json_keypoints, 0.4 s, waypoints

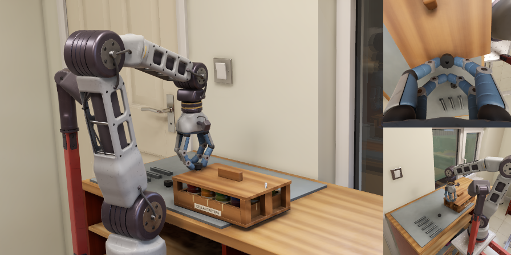R 576 86 110, 0 0 -100, -99 10 0, 21, tips 18 -18 147, 18 19 147, -18 6 142, -18 -7 142. Base. Camera -418 -1314 601, 56 80 -22, 81 -59 -5
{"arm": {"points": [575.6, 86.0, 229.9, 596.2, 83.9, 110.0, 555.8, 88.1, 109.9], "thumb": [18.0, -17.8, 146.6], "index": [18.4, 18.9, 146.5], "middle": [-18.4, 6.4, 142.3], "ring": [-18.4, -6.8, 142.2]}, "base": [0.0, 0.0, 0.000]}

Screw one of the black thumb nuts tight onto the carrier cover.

{"arm": {"points": [588.5, 77.9, 230.7, 596.3, 67.2, 110.8, 581.4, 88.1, 110.7], "thumb": [18.0, 0.2, 139.6], "index": [18.4, -6.1, 136.5], "middle": [-18.4, -3.6, 137.8], "ring": [-18.4, 3.1, 137.7]}, "base": [0.2, 0.0, 0.000]}
